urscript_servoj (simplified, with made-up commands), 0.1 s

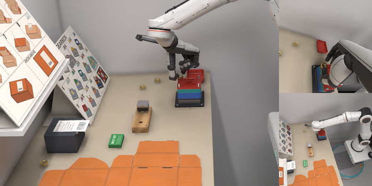R joints 17 19 101 -66 90 93, 507 -284 884, -3 -3 -100, -52 -85 4, 14, tips 24 42 154, 24 92 157, 9 62 104, -14 57 91, -30 54 82. Torso joints 405. Base. Camera 423 1434 1677, 13 -89 -44, -99 -11 -9
servoj([0.2927, 0.3401, 1.7650, -1.1446, 1.5755, 1.6301])
rq_move(229)
set_thumb([0.024, 0.042, 0.154])
set_index([0.024, 0.092, 0.157])
set_middle([0.009, 0.062, 0.104])
set_ring([-0.014, 0.057, 0.091])
set_little([-0.030, 0.054, 0.082])
set_torso([0.405])
set_base([0.000, 0.000, 0.0000])

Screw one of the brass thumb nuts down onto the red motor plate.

servoj([0.3037, 0.1796, 1.9824, -1.1519, 1.1954, 1.5263])
set_thumb([0.024, 0.041, 0.154])
set_index([0.024, 0.091, 0.156])
set_middle([0.009, 0.062, 0.105])
set_ring([-0.014, 0.057, 0.093])
set_little([-0.030, 0.055, 0.084])
set_base([0.000, 0.000, 0.0002])
